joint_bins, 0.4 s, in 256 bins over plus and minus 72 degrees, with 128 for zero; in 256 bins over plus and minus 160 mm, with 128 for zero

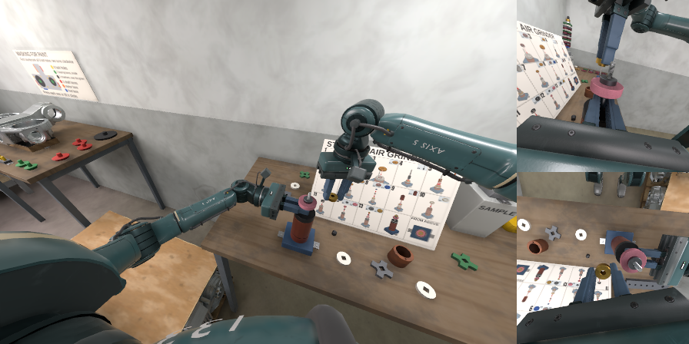R joints 92 20 -84 86 -88 96 -132, 487 -54 232, 0 0 -100, -30 95 0, 26. L joints 37 30 -47 82 -45 57 -89, 476 7 166, -3 -100 -1, -100 3 0, 11. Torso joints 467. Base. Camera 111 28 559, 75 26 -61, 33 -95 0

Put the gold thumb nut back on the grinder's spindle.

133 113 131 118 131 133 98 0 128 128 128 128 128 128 128 0 128 128 128 128
